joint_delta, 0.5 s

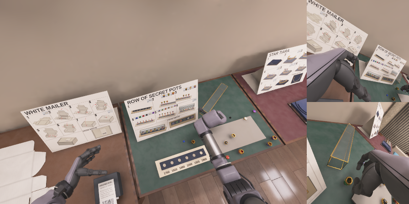R joints 4 14 79 -23 -74 80, 438 -473 47, 0 0 -100, 26 -97 0, 12, tips 15 28 109, 23 65 110, 5 44 74, -11 40 66, -27 38 60. L joints -26 23 135 51 -51 51, 369 171 237, 9 -90 -43, -95 -20 22, 96, tips 15 12 123, 26 -105 124, 5 -106 125, -16 -106 122, -40 -102 103. Torso joints 581. Base. Head -17 60. Camera 224 -19 877, 47 -15 -87, -30 -96 0

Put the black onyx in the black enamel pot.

R501619486623518479500t500500500i500501500m500500500r500500500l500500500 L500502500500501501500t500500500 B500500500
